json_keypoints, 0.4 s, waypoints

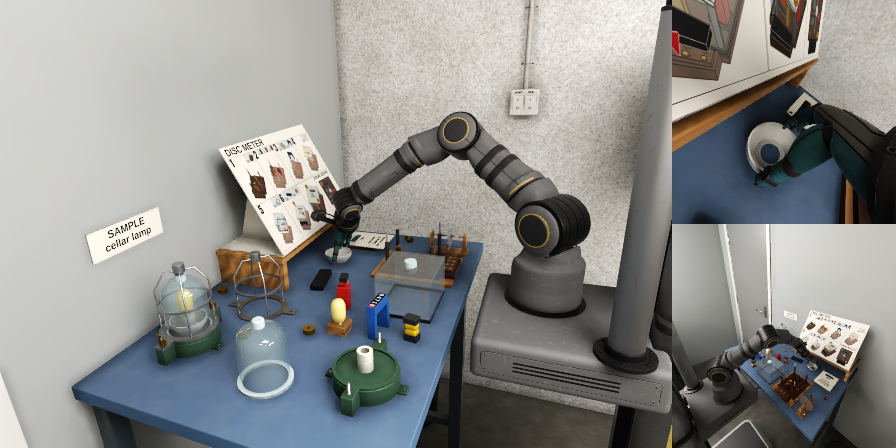R 590 -180 27, 27 4 -96, 12 -99 0, 70, tips 13 -2 105, 18 80 106, 3 80 105. Base. Camera 89 897 532, 40 -85 -33, -91 -40 -6
{"arm": {"points": [557.8, -184.7, 142.8, 584.5, -136.0, 27.5, 595.6, -224.8, 27.2], "thumb": [12.6, -2.4, 105.1], "index": [17.6, 79.8, 105.6], "middle": [3.3, 79.6, 105.3]}, "base": [0.0, 0.0, 0.000]}

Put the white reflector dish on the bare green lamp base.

{"arm": {"points": [536.4, -156.4, 186.6, 561.8, -113.5, 71.2, 575.1, -187.0, 71.0], "thumb": [12.7, 7.1, 106.2], "index": [17.5, 72.8, 106.5], "middle": [3.3, 75.9, 105.3]}, "base": [0.0, -0.1, 0.000]}
